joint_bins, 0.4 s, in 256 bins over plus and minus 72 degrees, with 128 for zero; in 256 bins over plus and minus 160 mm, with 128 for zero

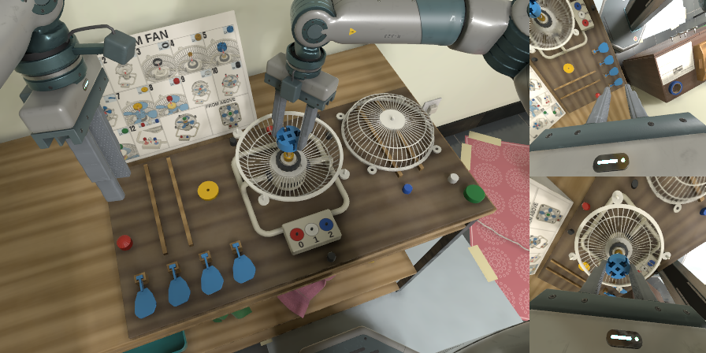R joints 101 12 -92 83 -69 85 125, 600 56 194, -12 17 -98, -81 -58 0, 52. L joints 139 52 -116 96 130 -112 -61, 478 369 389, -26 0 -97, -94 25 25, 34. Torso joints 636. Base. Camera 150 250 849, 49 -15 -86, -33 -94 -2

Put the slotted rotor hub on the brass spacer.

128 128 128 128 128 128 128 85 117 144 126 138 116 130 72 68 128 128 128 128
